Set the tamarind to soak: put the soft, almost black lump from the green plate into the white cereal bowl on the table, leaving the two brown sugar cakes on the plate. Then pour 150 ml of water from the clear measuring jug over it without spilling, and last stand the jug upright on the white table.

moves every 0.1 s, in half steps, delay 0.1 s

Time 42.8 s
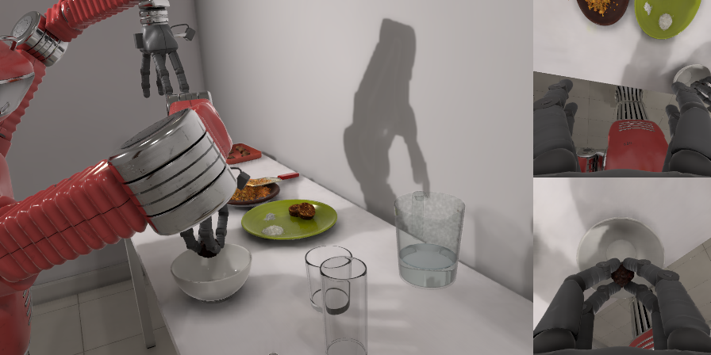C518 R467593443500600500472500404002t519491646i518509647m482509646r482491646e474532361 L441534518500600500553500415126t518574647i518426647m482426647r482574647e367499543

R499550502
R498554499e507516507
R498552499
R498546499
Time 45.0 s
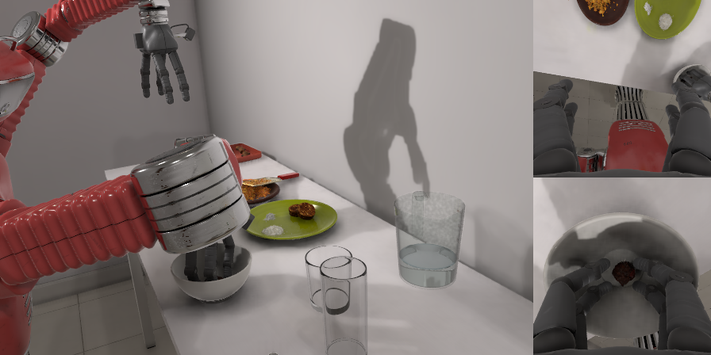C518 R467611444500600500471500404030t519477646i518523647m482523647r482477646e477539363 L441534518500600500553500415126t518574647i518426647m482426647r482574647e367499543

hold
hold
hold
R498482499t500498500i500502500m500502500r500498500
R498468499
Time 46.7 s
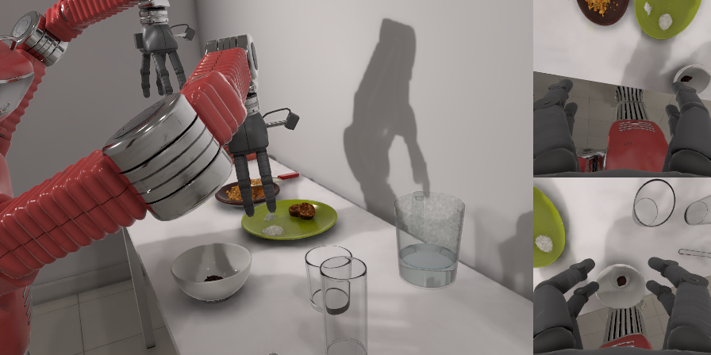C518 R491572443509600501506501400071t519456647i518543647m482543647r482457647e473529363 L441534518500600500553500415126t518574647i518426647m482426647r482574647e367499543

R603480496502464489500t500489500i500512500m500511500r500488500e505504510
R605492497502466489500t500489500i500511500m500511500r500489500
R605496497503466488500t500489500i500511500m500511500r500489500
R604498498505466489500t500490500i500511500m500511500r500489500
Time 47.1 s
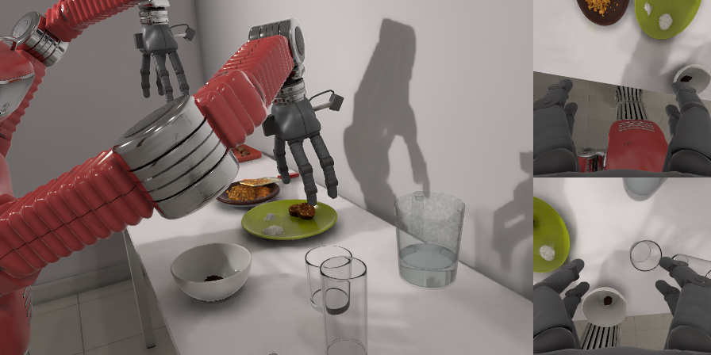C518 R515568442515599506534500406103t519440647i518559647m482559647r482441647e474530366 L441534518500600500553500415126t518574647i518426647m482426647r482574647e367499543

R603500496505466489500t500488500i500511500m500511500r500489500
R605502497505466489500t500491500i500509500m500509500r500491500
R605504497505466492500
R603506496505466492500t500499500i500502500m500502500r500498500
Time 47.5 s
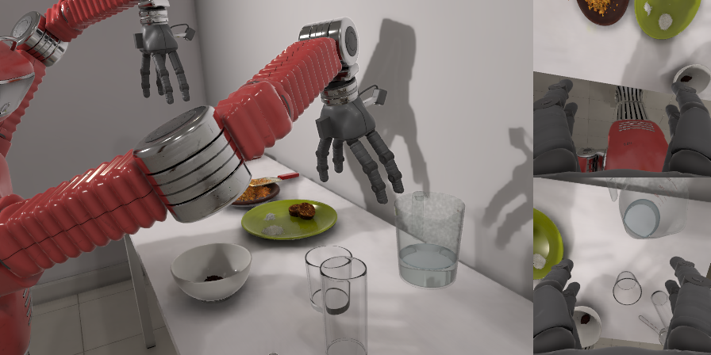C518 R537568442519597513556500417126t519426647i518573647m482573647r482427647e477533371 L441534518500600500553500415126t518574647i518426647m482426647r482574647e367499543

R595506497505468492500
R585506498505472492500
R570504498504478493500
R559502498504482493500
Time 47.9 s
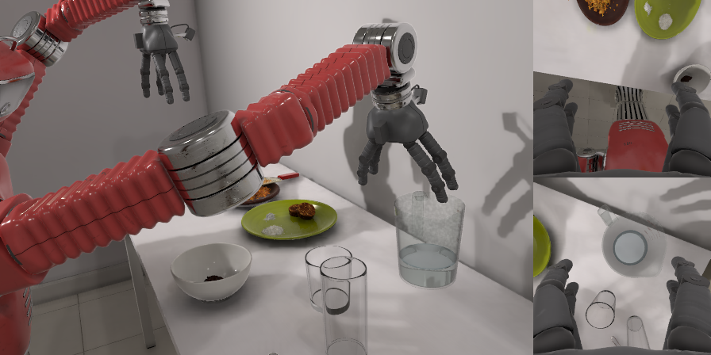C518 R556570441519596521572501431126t519426647i518574647m482574647r482426647e481537381 L441534518500600500553500415126t518574647i518426647m482426647r482574647e367499543

R534500499503488495500
hold
hold
hold
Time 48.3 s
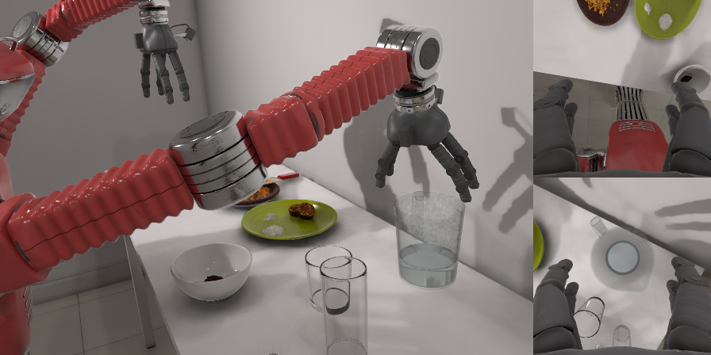C518 R563571441519595524577501436126t519426647i518574647m482574647r482426647e482538390 L441534518500600500553500415126t518574647i518426647m482426647r482574647e367499543

R502510504
R506524506
R506536509
R506536509
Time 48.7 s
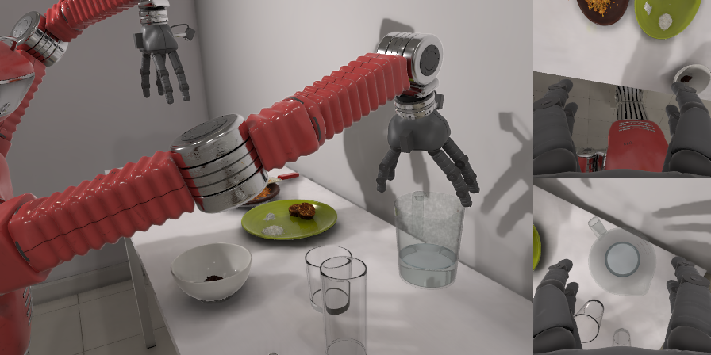C518 R563573442520595524577500436126t519426647i518574647m482574647r482426647e482539390 L441534518500600500553500415126t518574647i518426647m482426647r482574647e367499543

R506536509
R506534509
R505530508
R503522507
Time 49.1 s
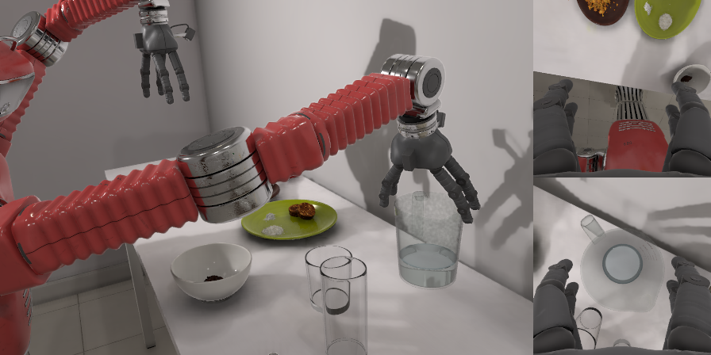C518 R565582444520595524577500436126t519426647i518574647m482574647r482426647e483543390 L441534518500600500553500415126t518574647i518426647m482426647r482574647e367499543

hold
R500502500
hold
R498496499t500504500i500496500m500497500r500504500
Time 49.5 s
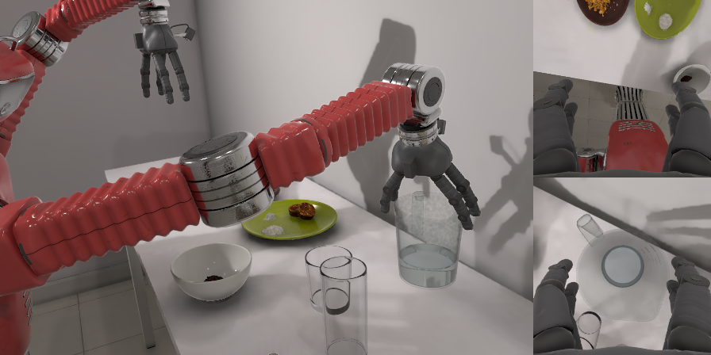C518 R566585445520595524577500436126t519426647i518574647m482574647r482426647e484545391 L441534518500600500553500415126t518574647i518426647m482426647r482574647e367499543

Rt500507500i500493500m500493500r500507500
Rt500510500i500491500m500491500r500509500
Rt500510499i500490499m500490499r500510499
Rt500509499i500491499m500491499r500505499
Rt500501502i500493502m500494502r500507502
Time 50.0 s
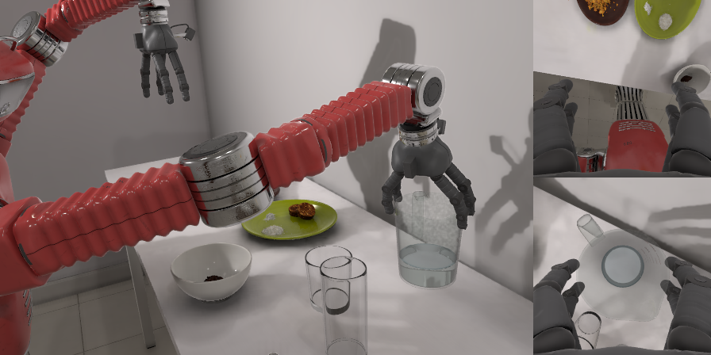C518 R566585445520595524577500436112t519437647i518564647m482564647r482437647e484545391 L441534518500600500553500415126t518574647i518426647m482426647r482574647e367499543

Rt500511504i500479504m500479504r500521504
Rt500522504i500464503m500465503r500535502
Rt500523502i500464502m500465501r500535501
Rm500466501
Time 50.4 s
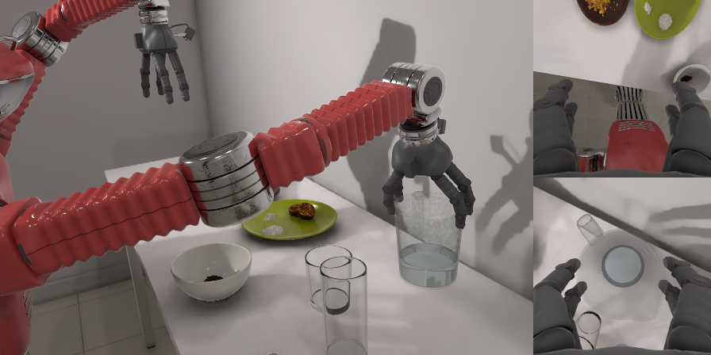C518 R566585444520595524577500436109t519437648i518562648m482561648r482439648e484545391 L441534518500600500553500415126t518574647i518426647m482426647r482574647e367499543

hold
Rt499522502m500465501
hold
hold
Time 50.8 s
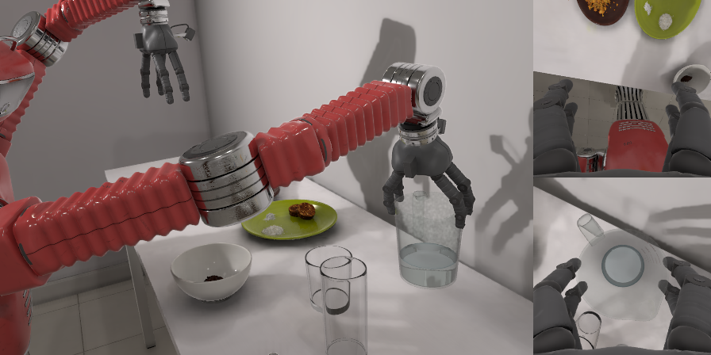C518 R566585445520595524577500436108t519438648i518562648m482561648r482440648e484545391 L441534518500600500553500415126t518574647i518426647m482426647r482574647e367499543

R498492499
R497484501
R492478502500494500500
R483474503500488500500
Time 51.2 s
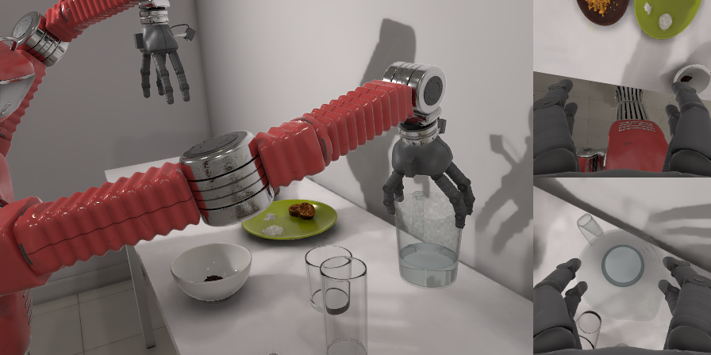C518 R566584445519595524577500436108t519438648i518562648m482561648r482440648e484545391 L442534518500600500553500415126t518574647i518426647m482426647r482574647e367499543

R475480505500482500500e498488482
R471484508501480498500e496490476
R466486509501476498500e500494474
R462488511500472500500e496498476
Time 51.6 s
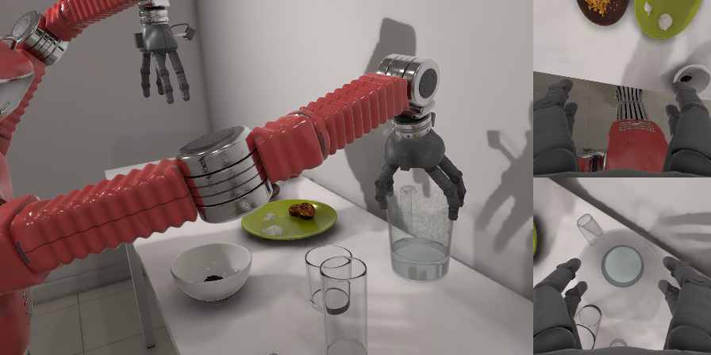C518 R562582446517595525582500443108t519437648i518562648m482561648r482440648e483542388 L441534518500600500553500415126t518574647i518426647m482426647r482574647e367499543

R458488513500468500500
R454492513500466500500
R451494516500464500500
R452496514500464500500
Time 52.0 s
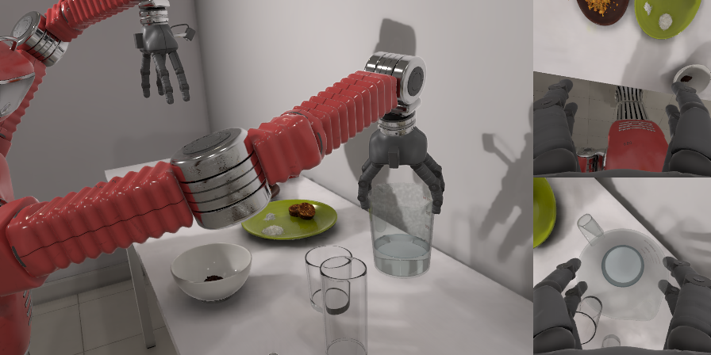C518 R553580449511595529593500464108t519437648i518562648m482561648r482440648e483542384 L441534518500600500553500415126t518574647i518426647m482426647r482574647e367499543

R458496513502468501500
R462498511502472501500
R467498510500474500500
R470500509500476500500
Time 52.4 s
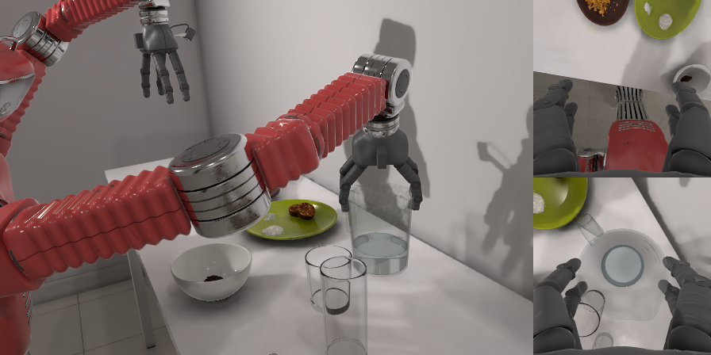C518 R546581452505595531599500484108t519437648i518562648m482561648r482440648e483543380 L441534518500600500553500415126t518574647i518426647m482426647r482574647e367499543

R474504507500482500500
R481508504500488500500
R489508502500492500500
R494508501
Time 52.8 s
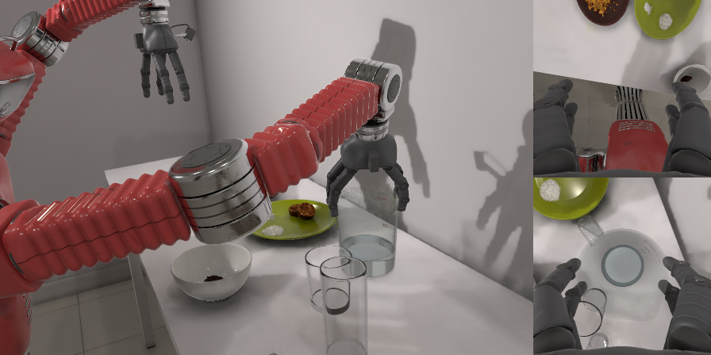C518 R540583454500595531600500500108t519437648i518562648m482561648r482440648e483545379 L441534518500600500553500415126t518574647i518426647m482426647r482574647e367499543

hold
hold
R498500499t499516502i501473502m501474502r501525501
Rt500505501i500491501m500491501r500508501
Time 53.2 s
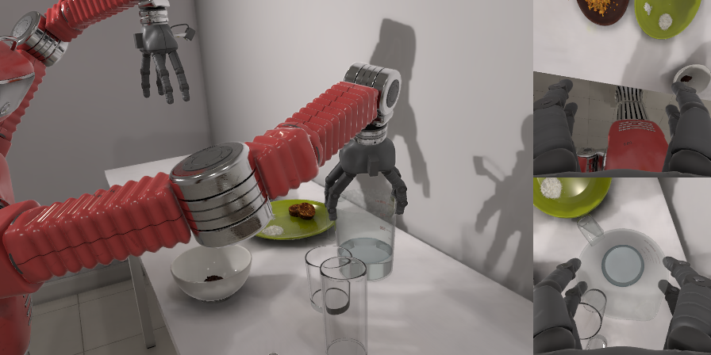C518 R539584454499595531600500502108t519437648i518562648m482561648r482440648e483545379 L441534518500600500553500415126t518574647i518426647m482426647r482574647e367499543

Rt500499500i500500501m500501500r500499500
Ri500500501
Ri500500501r500499500
Rt500499500m500500501
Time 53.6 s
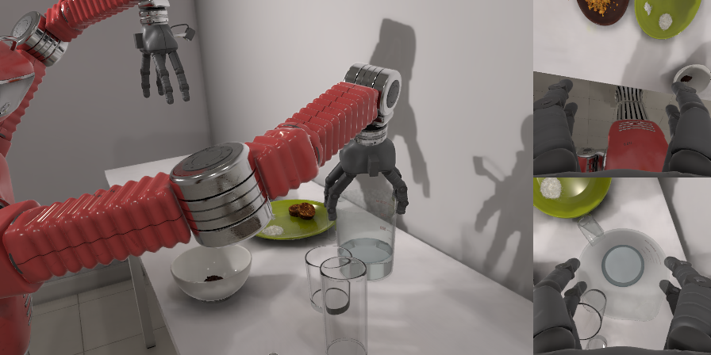C518 R539585454499595531600500502113t519436648i518565648m482564647r482438648e483546379 L441534518500600500553500415126t518574647i518426647m482426647r482574647e367499543

Rt500497501i500501501m500502501r500497501
Rt500492499i500506500m500507500r500493500
Rt499492499i500508499m500508499r500491499
Rm500506499r500493499
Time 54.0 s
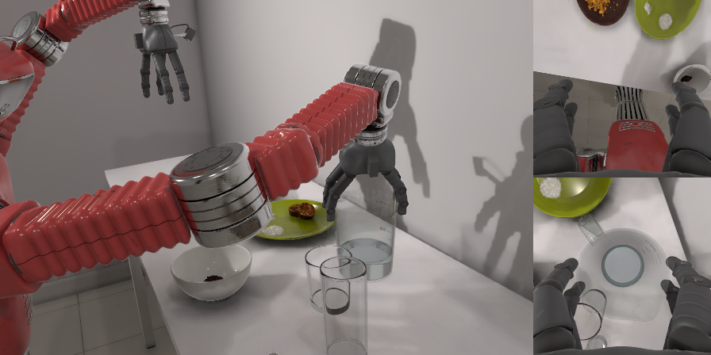C518 R539585454499595531600500502121t519431648i518568648m482567648r482434648e483546379 L441534518500600500553500415126t518574647i518426647m482426647r482574647e367499543

Rm500503499r500495499
hold
hold
R498494499m500501500
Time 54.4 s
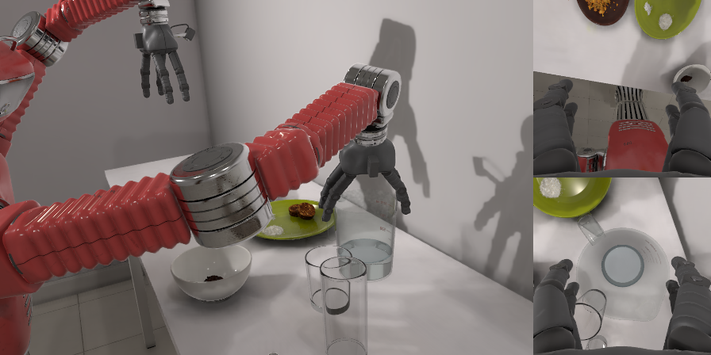C518 R539585454499595531600500502126t518426647i518574647m482573647r482426647e483546379 L441534518500600500553500415126t518574647i518426647m482426647r482574647e367499543

hold
R498492499
R498490499
R498474492
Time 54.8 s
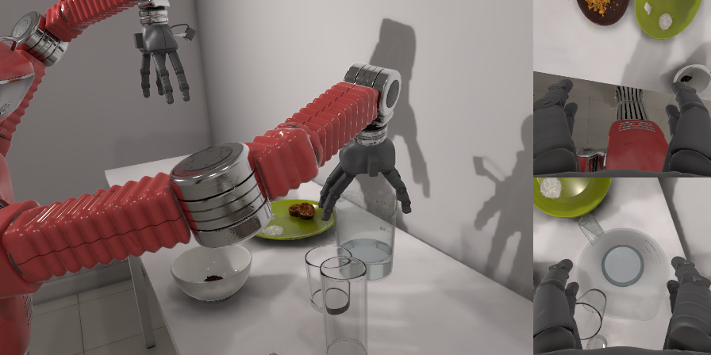C518 R539584454499595531600500502126t518426647i518574647m482574647r482426647e483545379 L441534518500600500553500415126t518574647i518426647m482426647r482574647e367499543

R497460486500502500500
R496450488503510499500
R493452493504518501500t500502500i500498500m500498500r500501500
R489466502504528501500t500505500i500495500m500494500r500505500
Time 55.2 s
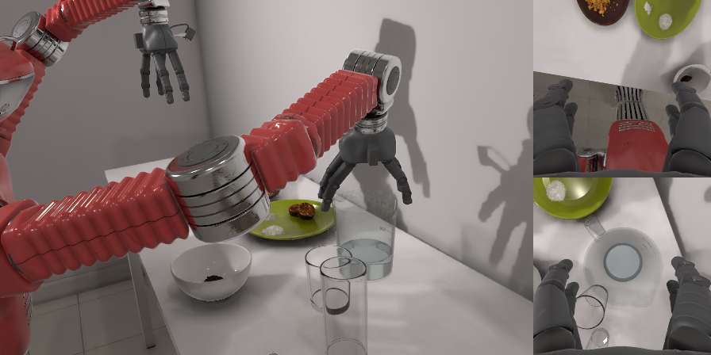C518 R539578452500595532600500499126t518426647i518574647m482574647r482426647e482543378 L441534518500600500553500415126t518574647i518426647m482426647r482574647e367499543

R486482510506534499500t500508500i500492500m500492500r500508500
R486492515507536497500t500510500i500490500m500491500r500510500e495494478
R487492516508538498500t500509499i500490499m500490499r500510499e493488478
R486492517508536498500t500507499i500490499m500490499r500510499
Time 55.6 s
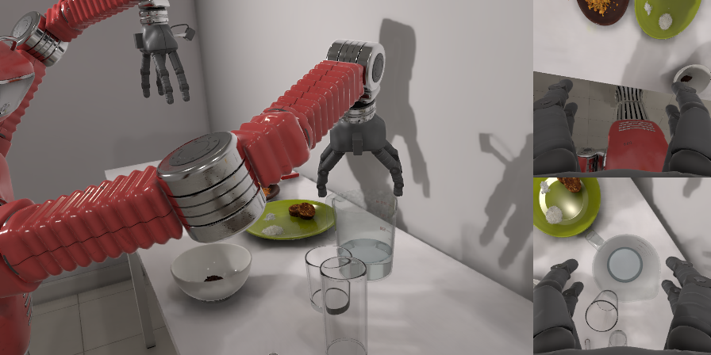C518 R537574454508594534597500477114t518435647i518565647m482565647r482435647e481541374 L441534518500600500553500415126t518574647i518426647m482426647r482574647e367499543

R485494516507536497500t500506500i500490500m500490500r500510500
R485494516507538497500t500506500i500490500m500490500r500510500
R486492517507538497500t500507500i500489500m500489500r500511500
R485492519507536497500t500507500i500489500m500488500r500511500
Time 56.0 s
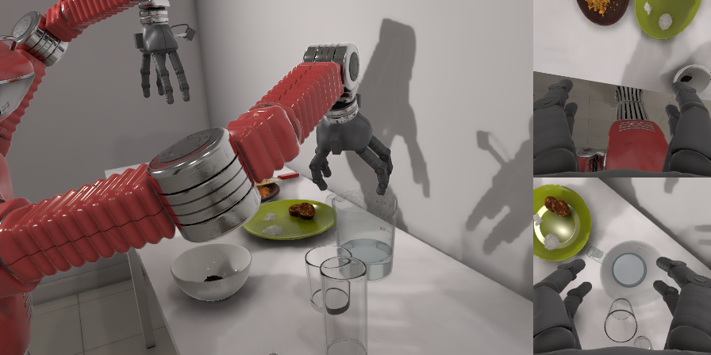C518 R535573458519592535588500452092t518444647i518552647m482552647r482448647e480539371 L441534518500600500553500415126t518574647i518426647m482426647r482574647e367499543

R484494518506536494500t500508500i500489500m500489500r500511500
R484496518506538494500t500508500i500489500m500489500r500512500
R485496516506538494500t500508500i500488500m500489500r500512500
R486496517505536496500t500508500i500488500m500488500r500512500
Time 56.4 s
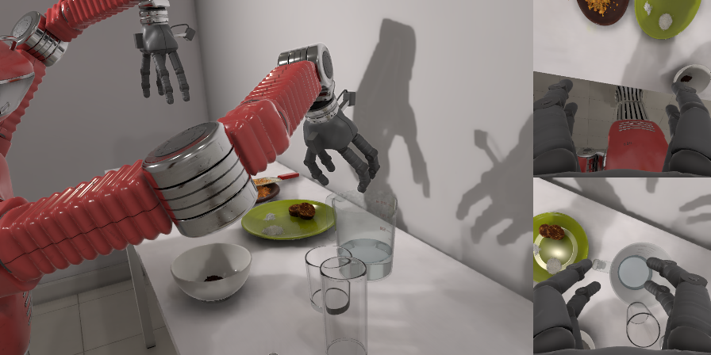C518 R532572462532589532572500430069t518454647i518539647m482539647r482461647e479537370 L441534518500600500553500415126t518574647i518426647m482426647r482574647e367499543

R485496519506536494500t500509500i500495500m500495500r500505500
R485496519504538493500t500510500i500495500m500495500r500505500e497480522
R485496519504538493500t500510500m500496500e496474528
R485496519503538495500t500503500i500494499m500494499r500506499
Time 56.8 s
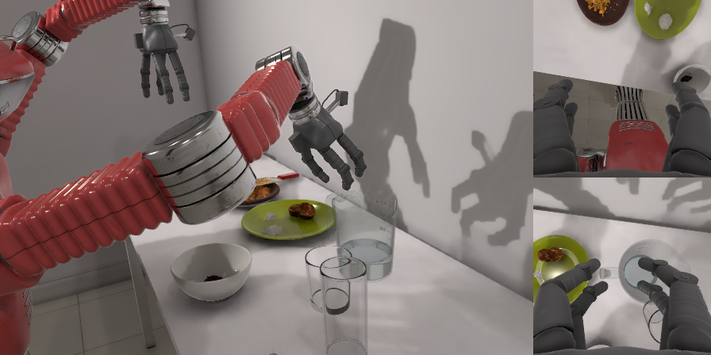C518 R530572465543587526551500414048t518465647i518529647m482529647r482471647e479534374 L441534518500600500553500415126t518574647i518426647m482426647r482574647e367499543

R486498517502536494500t500512497i500479494m500479494r500521494
R486498517502538494500t500502500i500499500m500500501r500500501
R485496519503538492500t500504500i500498500m500498500r500501500
R485496519503538492500t500498501i500510502m500510502r500490502
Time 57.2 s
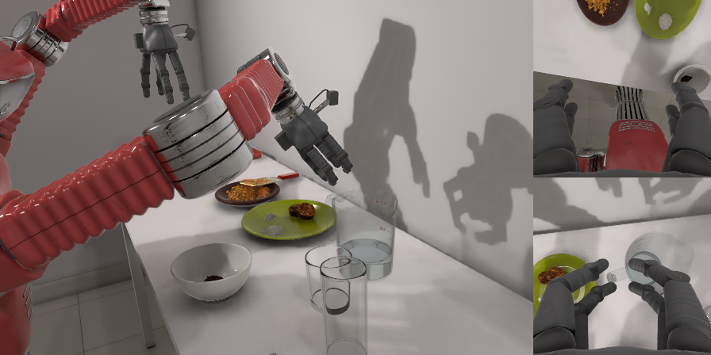C518 R528572469552584514527500404024t518476645i518516644m482516644r482484644e478530381 L441534518500600500553500415126t518574647i518426647m482426647r482574647e367499543

R485498519500538493500
R487500520500536493500i500505501
R487502520500536493500
R488504518500536493500
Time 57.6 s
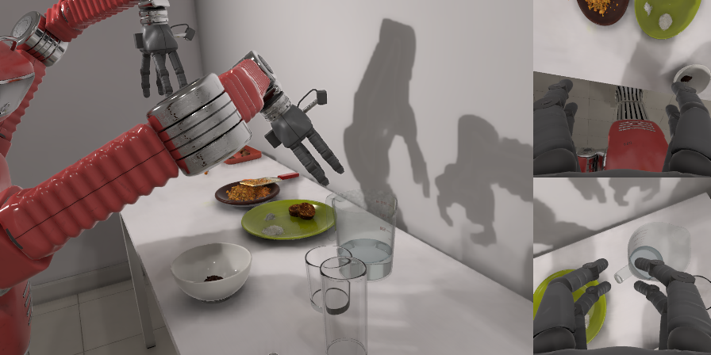C518 R526572472558582502503500400034t518474646i518525646m482525646r482475646e477527392 L441534518500600500553500415126t518574647i518426647m482426647r482574647e367499543

R486504517500538493500
R487506516498536492500
R489508517497538493500
R489510517497538493500
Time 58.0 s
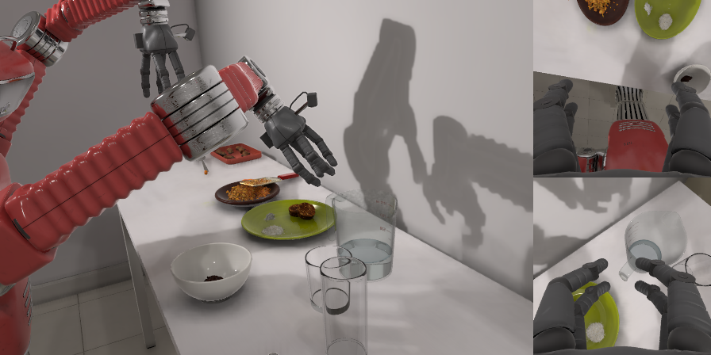C518 R523573476560579486477500403036t518474646i518526646m482526646r482474646e476526404 L441534518500600500553500415126t518574647i518426647m482426647r482574647e367499543

R489510517497538493500
R489510517497536493500
R491510518496536495500e479510570
R492510516496536495500e473506571
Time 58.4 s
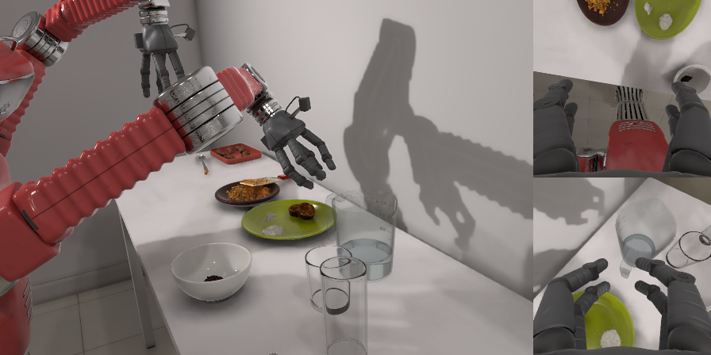C518 R521576479557575466449500414036t518474646i518526646m482526646r482474646e473528418 L441534518500600500553500415126t518574647i518426647m482426647r482574647e367499543

R492508516495538492500e467508572
R490508515494536494500e470520571
R490508515496532495500
R492506512498526496500
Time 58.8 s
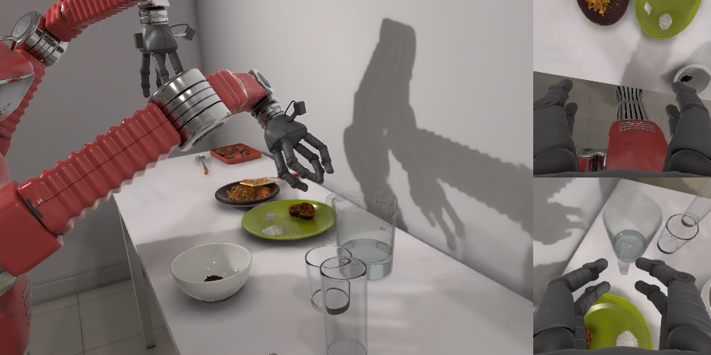C518 R519579482548572450428500430036t518474646i518526646m482526646r482474646e467530433 L441534518500600500553500415126t518574647i518426647m482426647r482574647e367499543

R495504508498520496500
R495500504497512498500
hold
R498496499500500500500
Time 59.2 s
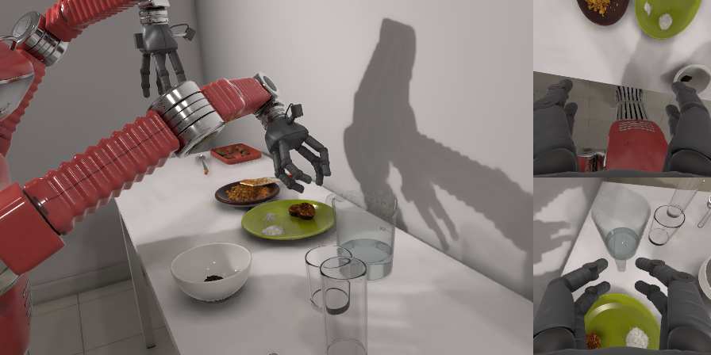C518 R518580484542569441418500442036t518474646i518526646m482526646r482474646e464535442 L441534518500600500553500415126t518574647i518426647m482426647r482574647e367499543

hold
R499500497t500501500i500499500m500499500r500501500
R503516495t500503499i500495499m500496499r500504499
R509534489t500500501i500499500m500499500r500501500
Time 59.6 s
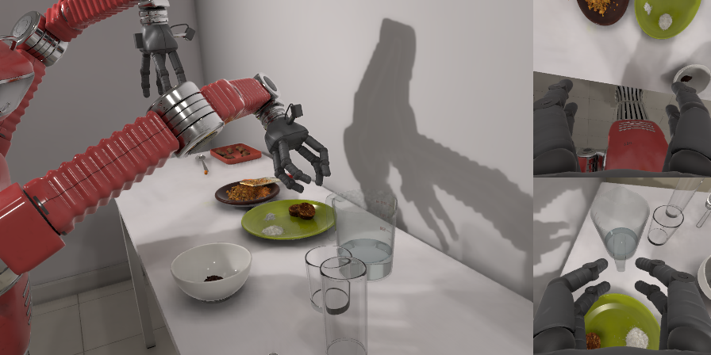C518 R518580484542569441418500442035t518474646i518526646m482526646r482474646e464535442 L441534518500600500553500415126t518574647i518426647m482426647r482574647e367499543

R513550484500502500500t500502500i500496499m500496499r500504499
R514556483t500499501i500502501m500501501r500499501
R514560483500502500500
R515558481t500499500r500498501
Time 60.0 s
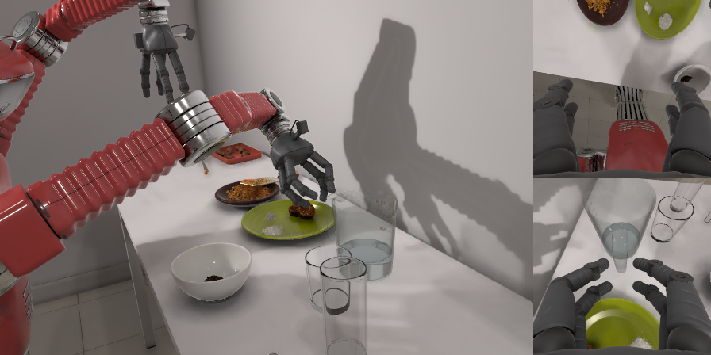C518 R521590481541569441418500443031t518476646i518523646m482523646r482477646e467539440 L441534518500600500553500415126t518574647i518426647m482426647r482574647e367499543

R515552481i500501500
R514544478500502500500
R512532482
R508522484
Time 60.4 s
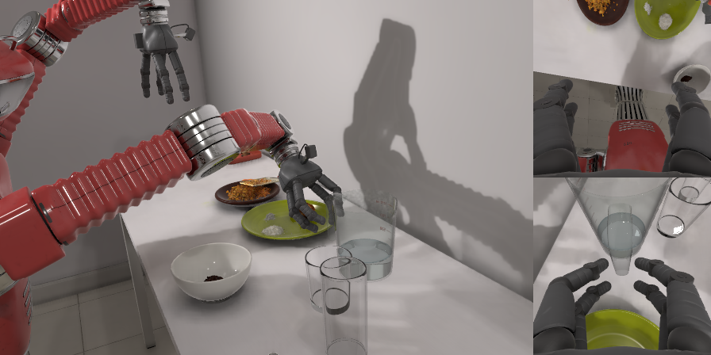C518 R524602477540569440417500444034t518475647i518525647m482524647r482476647e471545437 L441534518500600500553500415126t518574647i518426647m482426647r482574647e367499543

R504510491
hold
hold
Rt500502500i500498500m500498500r500502500
Rt500505500i500495500m500495500r500505500
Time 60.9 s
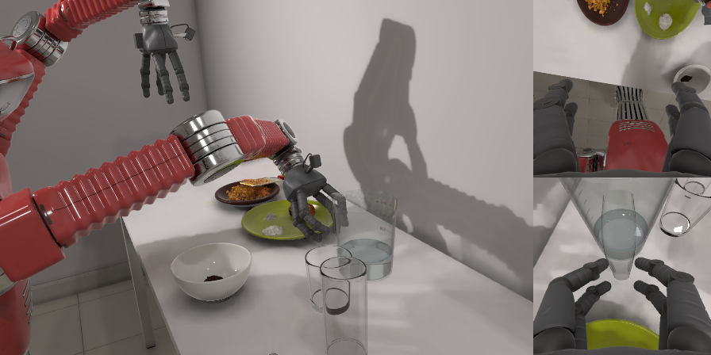C518 R525605475540569440417500444034t518475647i518525647m482524647r482476647e472546436 L441534518500600500553500415126t518574647i518426647m482426647r482574647e367499543

Ri500495500m500495500r500505500
Rt500505500i500495500m500495500r500505500
Rt500505500i500495500m500495500r500505500
Rt500505500i500495500m500495500r500505500
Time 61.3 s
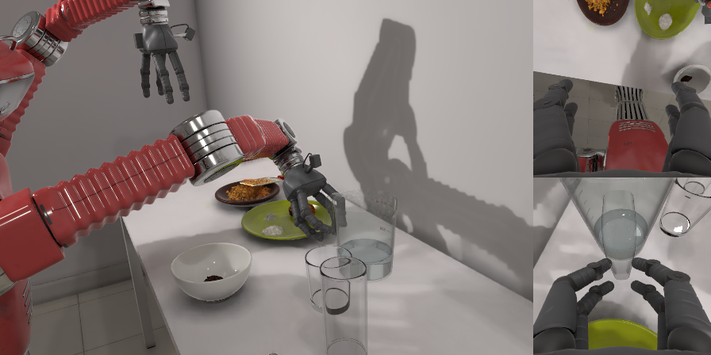C518 R525605475540569440417500444025t518479646i518520647m482520647r482480647e472546436 L441534518500600500553500415126t518574647i518426647m482426647r482574647e367499543

Rt500505500i500495500m500495500r500505500
Rt500505500i500495500m500495500r500505500
Rt500505500i500495500m500495500r500505500
Rt500505500i500495500m500495500r500505500
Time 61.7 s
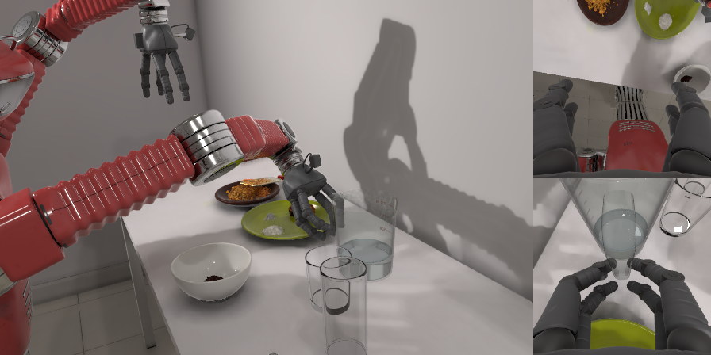C518 R525605475540569440417500444013t518486646i518515647m482514647r482486647e472546436 L441534518500600500553500415126t518574647i518426647m482426647r482574647e367499543

Rt500499500i500495500m500495500r500506500
Ri500494500m500494500r500506500
Rt500501499i500498499m500497499r500503499
Rt500512496i500486493m500487493r500512493
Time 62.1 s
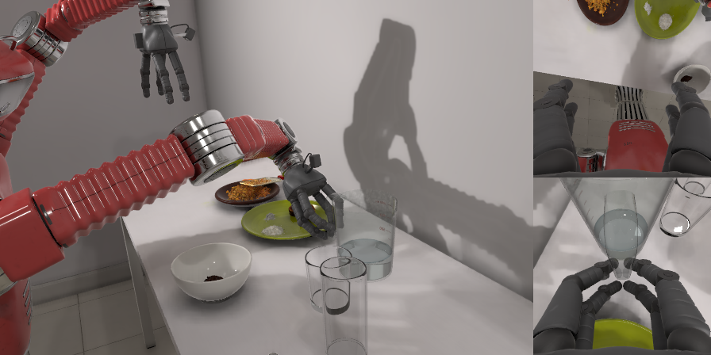C518 R525605475540569440417500444006t518488647i518510647m482509647r482492647e472546436 L441534518500600500553500415126t518574647i518426647m482426647r482574647e367499543

Rt500518492i500479488m500480488r500520488
Rt500515493
Rt500514494i500479489m500479489r500521489
Rt500516492i500476486m500476486r500525486
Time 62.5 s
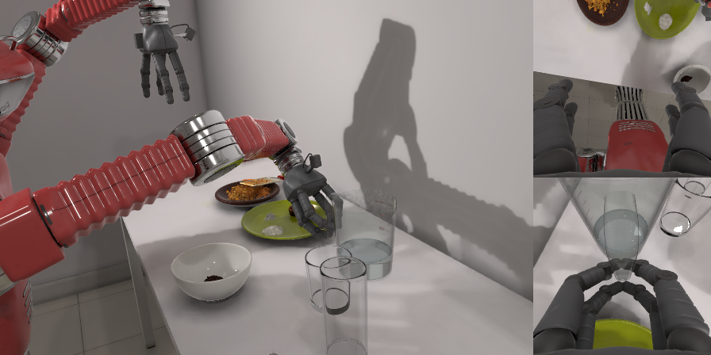C518 R525605475540569440417500444000t518493645i518506645m482505645r482495645e472546436 L441534518500600500553500415126t518574647i518426647m482426647r482574647e367499543

Rt500519490i500472483m500472482r500528482
Rt500522487i500468479m500468478r500532478
Rt500524485i500465476m500465475r500535475
Rt500527482i500463471m500462471r500538471
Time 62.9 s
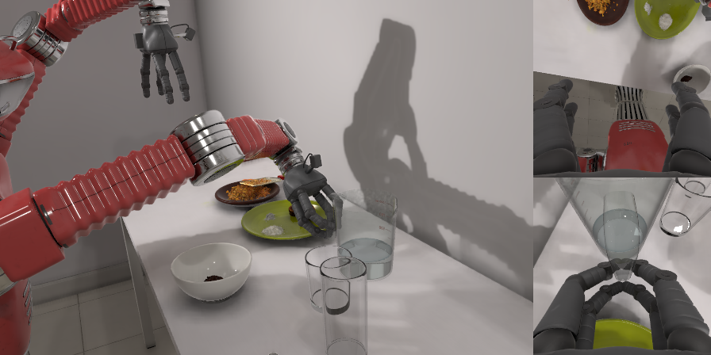C518 R525605475540570440417499444000t519494645i518505645m482505645r482495645e472546436 L441534518500600500553500415126t518574647i518426647m482426647r482574647e367499543

hold
hold
R498494499i500463472
hold
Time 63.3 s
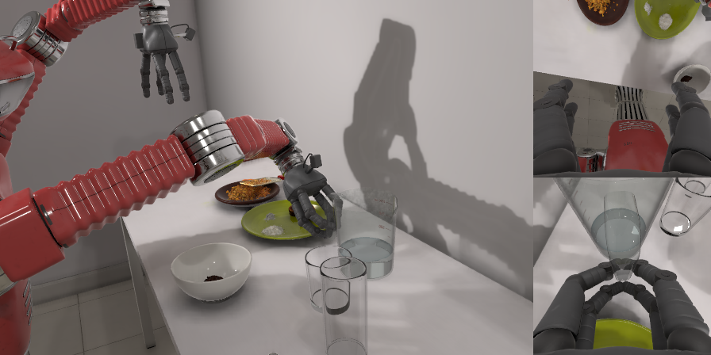C518 R525605475540570441417499444000t519495644i518505644m482505645r482496645e472546436 L441534518500600500553500415126t518574647i518426647m482426647r482574647e367499543

Rt500495502i500500502m500500502r500500502
Rt500502499i500493497m500492497r500507497
Rt500515492i500476486m500476486r500523486
Rt500528483i500463472m500461471r500537472
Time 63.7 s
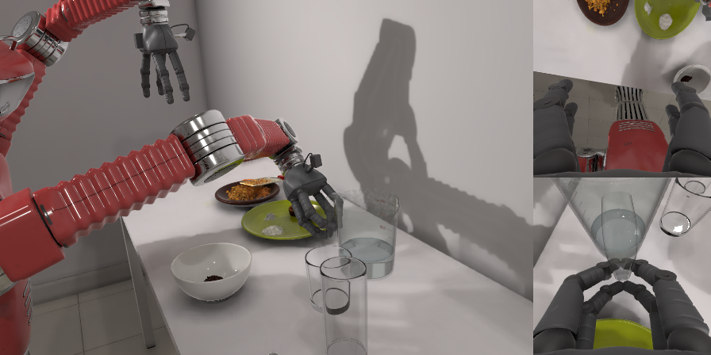C518 R525605475540570441417500444000t519491646i518506646m482507647r482495646e472546436 L441534518500600500553500415126t518574647i518426647m482426647r482574647e367499543

Rt500526484i500464473m500463472r500536473
Rt500520488i500470480m500469479r500530480
R498494499t500522487i500467477m500465476r500533477
Rt499525484i500464473m500462472r500536473
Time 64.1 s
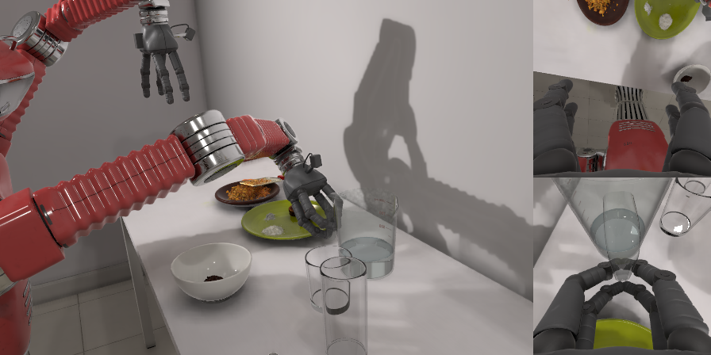C518 R525605475540570441417499444000t519494645i518504645m482506645r482496645e472546436 L441534518500600500553500415126t518574647i518426647m482426647r482574647e367499543

Rt499526483i500462471m500460470r500537471
R498492499
R498488499t500526483
R498480499
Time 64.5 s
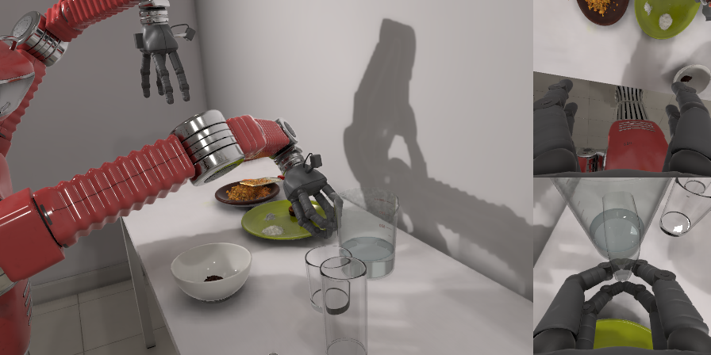C518 R525605475540570441417499444000t518494645i518504645m482506645r482497645e472546436 L441534518500600500553500415126t518574647i518426647m482426647r482574647e367499543

R497474501
R497470501m500461470
R497468501
R497468498
